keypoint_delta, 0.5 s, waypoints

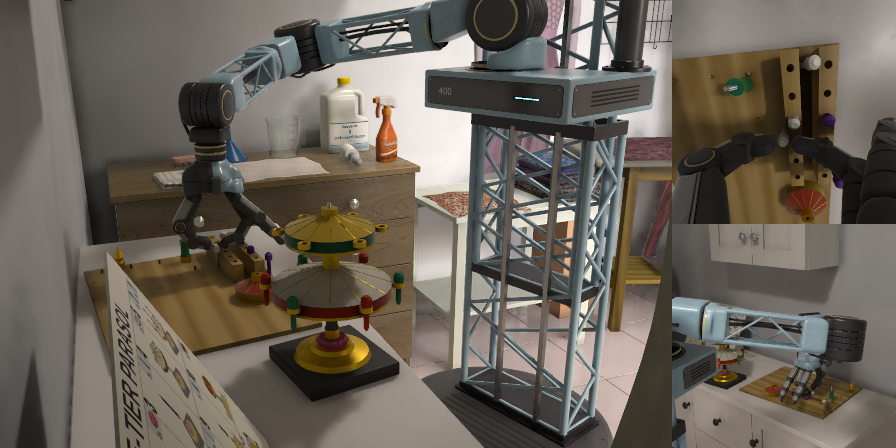R -243 426 1224, -1 100 0, 95 1 30, 18, tips 0 -22 158, 30 121 161, 0 19 160, -30 124 157. Base. Camera 1283, -1 30 95, 100 2 0

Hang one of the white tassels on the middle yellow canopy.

R500500500515500505486499495t500507500i500504496m500491500r500500500
